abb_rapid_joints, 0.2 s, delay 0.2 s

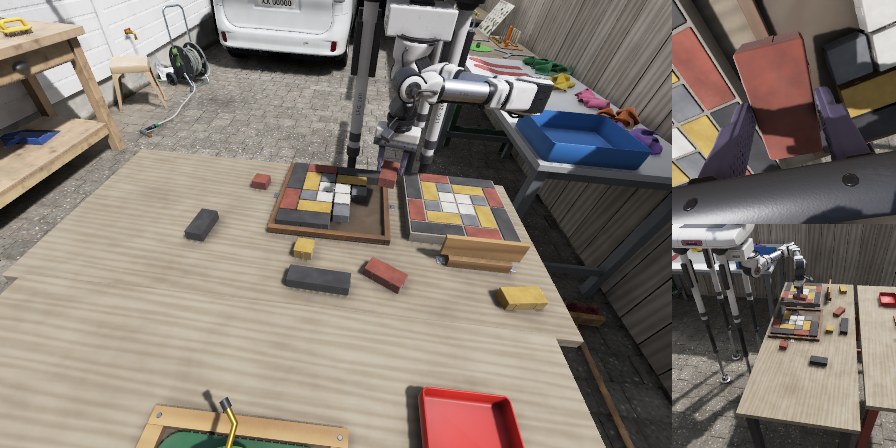R joints -59 94 80 133 80 94 -65, 580 -52 942, 0 -1 -100, -19 -98 1, 49. Torso joints 618. Base. Camera 1338 -164 1405, -74 -3 -68, -9 99 6
MoveAbsJ [-58.6,93.8,79.5,133.4,80.0,94.4,-64.7], vmax, fine, tool0;
g_MoveTo 48.8;
Set_torso [618.0];
Set_base [0.0,0.0,0.0];

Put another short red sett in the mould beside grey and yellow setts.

MoveAbsJ [-57.0,92.2,86.4,142.0,85.7,90.0,-85.0], vmax, fine, tool0;
g_MoveTo 38.8;
Set_torso [616.5];
Set_base [0.2,0.0,0.0];
